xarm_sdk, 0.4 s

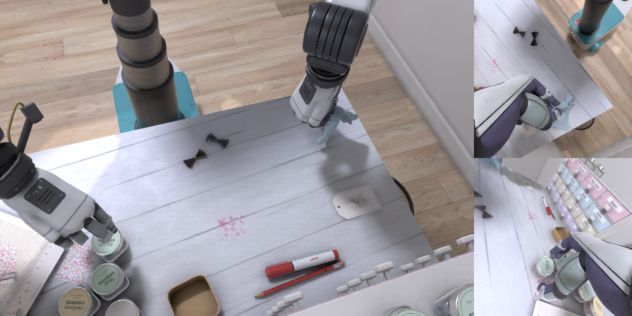R 579 -151 834, 0 0 -100, 71 71 0, 63, tips 15 8 122, 24 87 123, 6 87 123, -9 31 79, -18 32 70. L 482 314 855, -5 71 -71, -4 70 71, 0, tips 16 -40 121, 23 -54 121, 5 -52 121, -8 -29 64, -17 -31 57. Camera 823 -4 1405, -45 18 -88, 30 95 5
right.set_servo_cartesian([579.3, -151.2, 834.0, 179.8, 0.1, 135.1])
right.set_gripper_position(579)
right.move_thumb(15.4, 8.5, 122.1)
right.move_index(23.7, 86.8, 123.0)
right.move_middle(5.9, 86.9, 122.9)
right.move_ring(-9.1, 31.5, 78.6)
right.move_little(-18.4, 32.3, 70.3)
left.set_servo_cartesian([482.5, 313.7, 855.4, 134.9, -0.3, -176.1])
left.set_gripper_position(0)
left.move_thumb(16.5, -39.8, 121.3)
left.move_index(23.2, -54.0, 120.9)
left.move_middle(5.4, -51.6, 121.4)
left.move_ring(-7.8, -28.7, 64.4)
left.move_little(-17.0, -30.9, 56.9)

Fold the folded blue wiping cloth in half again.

right.set_servo_cartesian([582.9, -148.6, 829.5, 179.8, 0.1, 135.1])
right.set_gripper_position(580)
right.move_thumb(15.4, 8.7, 122.1)
right.move_index(24.1, 86.5, 123.0)
right.move_middle(5.9, 87.1, 122.9)
right.move_ring(-9.2, 31.0, 77.6)
right.move_little(-17.7, 32.6, 70.1)
left.set_servo_cartesian([484.1, 310.3, 846.9, 134.9, -0.3, -176.1])
left.move_thumb(16.9, -56.4, 114.2)
left.move_index(21.6, -45.3, 118.0)
left.move_middle(5.5, -45.8, 119.0)
left.move_ring(-8.1, -28.8, 62.7)
left.move_little(-15.9, -30.6, 58.6)
